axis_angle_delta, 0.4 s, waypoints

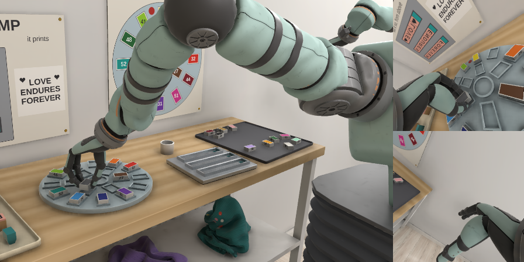R 506 -268 1009, 0 0 -100, 100 0 0, 81, tips 13 -10 103, 18 89 104, 3 90 105. L 390 573 835, 3 3 -100, -69 -72 -5, 14, tips 12 -26 104, 17 -52 105, 3 -53 105. Base. Camera -345 805 1199, 79 -53 -31, -55 -84 5

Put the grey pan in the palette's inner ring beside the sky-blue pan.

right position: 0.0 0.0 0.0; rotation: 0.97 0.25 -0.01 0.1
left position: -0.1 -0.1 -0.5; rotation: -0.68 -0.74 0.00 0.5; gripper: 0.0; thumb: 0.1 -1.6 -0.6; index: 0.0 1.0 -0.3; middle: 0.0 0.5 -0.2
base: 0.0 0.0 0.0
